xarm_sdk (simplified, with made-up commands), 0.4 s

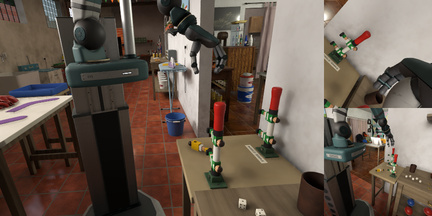R 353 326 384, 21 -9 -97, 42 91 1, 48, tips 15 15 124, 21 78 126, 4 78 125. Base. Camera 856 -29 467, -88 34 -33, 37 93 -4
arm.set_servo_cartesian([353.2, 325.8, 383.7, 179.6, 13.5, 154.8])
arm.set_gripper_position(428)
arm.move_thumb(15.4, 15.1, 124.2)
arm.move_index(21.3, 78.3, 125.5)
arm.move_middle(4.3, 78.5, 125.4)
base.move(0.0, 0.0, 0.0)

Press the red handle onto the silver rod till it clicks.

finish()
